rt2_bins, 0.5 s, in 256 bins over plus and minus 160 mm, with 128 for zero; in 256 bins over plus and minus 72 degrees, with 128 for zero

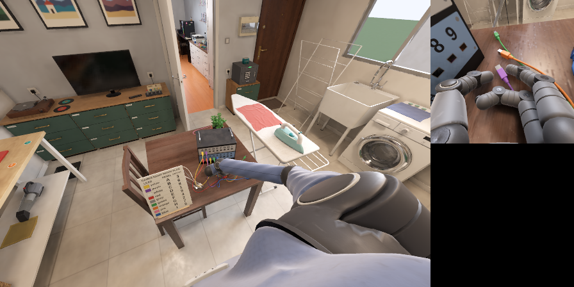R 689 -565 759, 12 -83 -55, -97 2 -24, 2, tips 0 -29 169, 15 16 178, -15 -25 119. Base. Camera 125 -52 1737, 61 -39 -69, -54 -84 0

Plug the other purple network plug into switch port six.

0 130 129 128 128 128 128 251 128 128 128 128 128 128 128 128 128 128 128 128
